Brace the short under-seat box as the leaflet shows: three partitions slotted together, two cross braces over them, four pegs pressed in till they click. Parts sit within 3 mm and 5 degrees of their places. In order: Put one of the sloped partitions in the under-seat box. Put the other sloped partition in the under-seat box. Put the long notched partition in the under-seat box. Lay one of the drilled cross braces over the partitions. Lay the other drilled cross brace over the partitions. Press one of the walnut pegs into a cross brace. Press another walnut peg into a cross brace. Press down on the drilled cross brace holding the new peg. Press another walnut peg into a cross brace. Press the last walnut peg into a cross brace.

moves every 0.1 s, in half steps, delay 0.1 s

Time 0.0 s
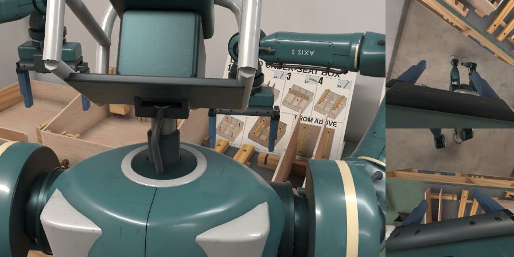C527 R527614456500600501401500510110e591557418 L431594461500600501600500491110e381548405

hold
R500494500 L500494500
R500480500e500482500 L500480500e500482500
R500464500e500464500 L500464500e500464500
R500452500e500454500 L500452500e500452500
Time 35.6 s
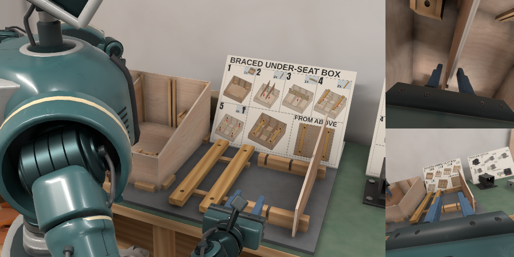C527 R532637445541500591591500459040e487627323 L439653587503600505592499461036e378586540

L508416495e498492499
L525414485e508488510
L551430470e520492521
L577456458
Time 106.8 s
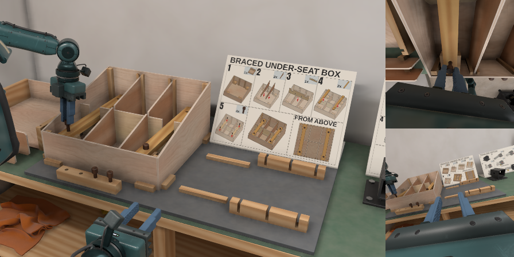C527 R479637433541500591591500459040e434628311 L406649557491599490579501439016e343571543

L500536500
L500542500
L500540500498502499500
L501530498
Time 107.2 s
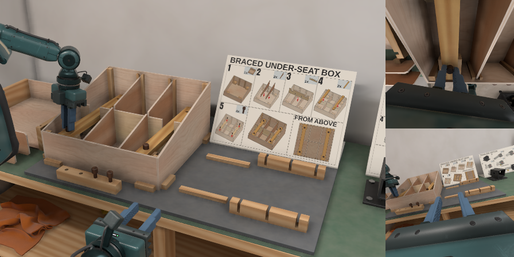C527 R479637433541500591591500459040e434628311 L406655557491599490579501438017e345571544

hold
hold
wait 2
L499508497
L499498497
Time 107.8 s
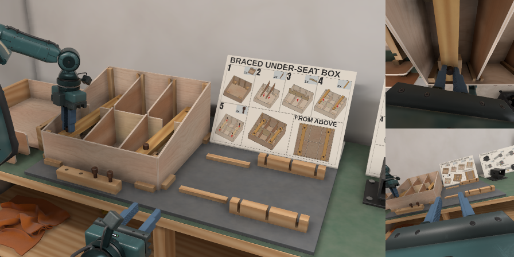C527 R479637432541500591591500459040e434628311 L406655557491599490578501438016e345571544

L499496497
hold
hold
hold
L501496498500500500516
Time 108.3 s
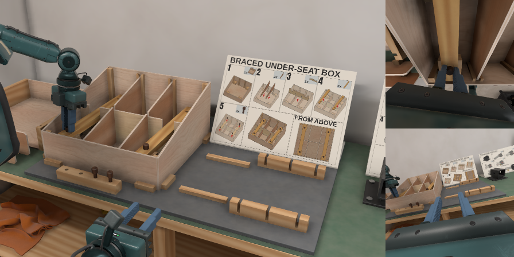C527 R479637433541500591591500459040e434628311 L406655557491599490578501438016e344571544

hold
hold
hold
L500498500
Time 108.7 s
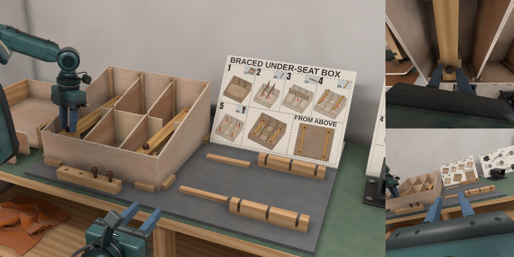C527 R479637433541500591591500459040e434628311 L406655557491599490578501438032e344571544

L502478497500498500500e493504496
L506454490501494498500e485504491
L520444470505486499500
L536450449508478498500
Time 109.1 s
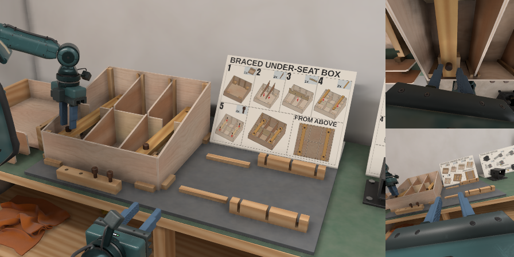C527 R479637433541500591591500459040e434628311 L407649555492599490580501440032e342571542

L546470432511472497500
L550490425512468496500
L551502423513466494500
L551504423513466494500
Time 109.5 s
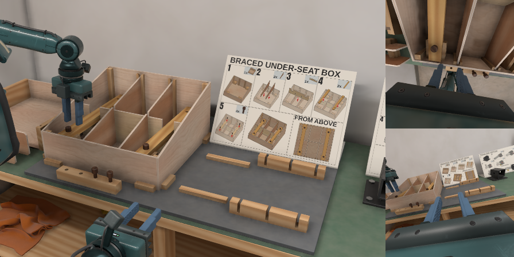C527 R479637433541500591591500459040e434628311 L415643543495600497590503456032e345572544

L553502424513466494500
L552506426513466494500
L545518434518470494500
L538530446523474493500
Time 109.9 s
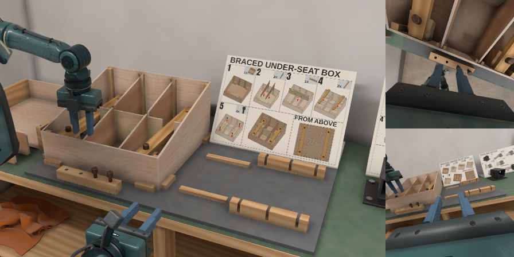C527 R479637433541500591591500459040e434628311 L428644525500600508598502482032e363577552

L528544466529480494500
L519556481531488495500
L509556494529494494500
L503546499525498497500
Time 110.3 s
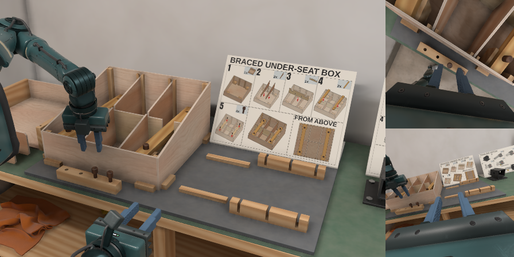C527 R479637433541500591591500459040e434628311 L433654519501596528600501494032e381586554

L499528502515500498500
hold
hold
hold
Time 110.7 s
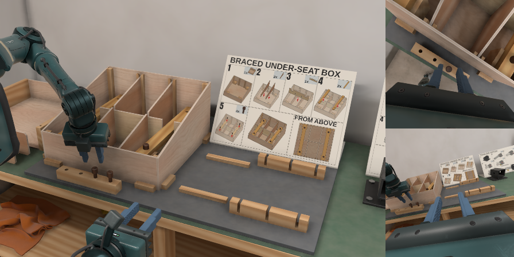C527 R479637433541500591591500459040e434628311 L433659519503593537600500494032e385588554

hold
hold
hold
L501514505
L502526508500498500500
